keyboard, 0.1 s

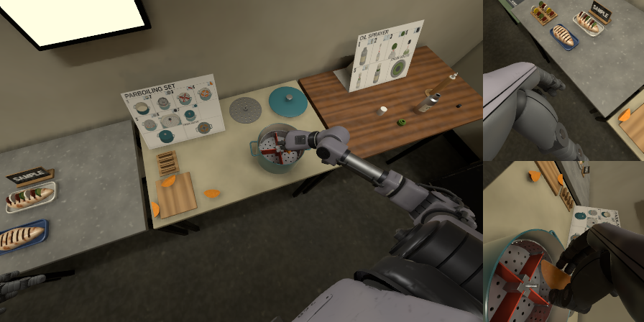R 205 749 411, -5 87 49, -100 -2 -7, 31, tips 15 22 124, 22 67 125, 5 68 126, -12 43 56, -28 40 51. L -468 487 -63, 40 86 32, 90 -44 6, 96, tips 15 12 123, 26 -105 124, 5 -106 125, -16 -106 122, -40 -102 103. Base. Head -35 66. Camera 933, 0 91 41, 100 0 0

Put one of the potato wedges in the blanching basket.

R> x15 B 0 3 -1.1
